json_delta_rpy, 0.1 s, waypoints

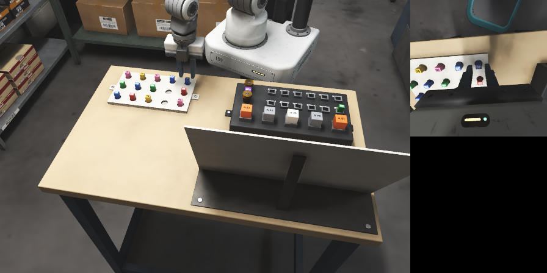R 362 -48 51, 0 0 -100, -38 93 0, 27. Base. Camera 1002 433 679, -54 -36 -76, -53 85 -2

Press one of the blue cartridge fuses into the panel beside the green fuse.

{"arm": {"position": {"x": 0.2, "y": 0.2, "z": 0.5}, "rotation": {"roll": -0.1, "pitch": -0.4, "yaw": 0.3}}, "base": {"forward": -0.7, "left": 0.0, "turn_left": 0.0}}
